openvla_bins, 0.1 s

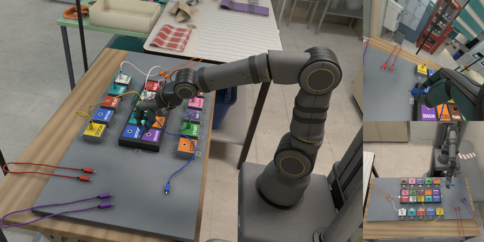R -113 21 922, -18 84 50, -80 -42 42, 1, tips 13 31 104, 14 51 105, 6 38 53. Base. Camera 780, 9 -77 -63

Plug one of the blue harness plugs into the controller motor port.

122 122 135 141 146 126 0 128 128 128 128 128 128 128 128 128 128 128 128
